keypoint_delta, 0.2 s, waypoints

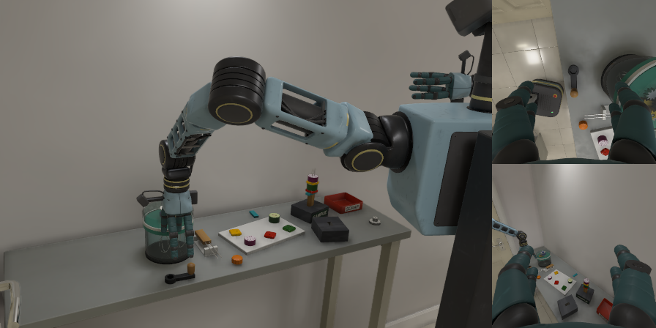R 473 171 1221, -96 7 28, 27 -2 96, 112, tips 19 -66 131, 19 66 131, -19 66 131, -19 -66 131. L -143 534 966, 0 100 0, -35 0 94, 112, tips 19 66 131, 19 -66 131, -19 -66 131, -19 64 132. Base. Camera 648, 2 33 95, 100 -5 0

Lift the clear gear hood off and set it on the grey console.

R500500500 L497462511513500498487500500t500501500i500499500m500500500r500502499
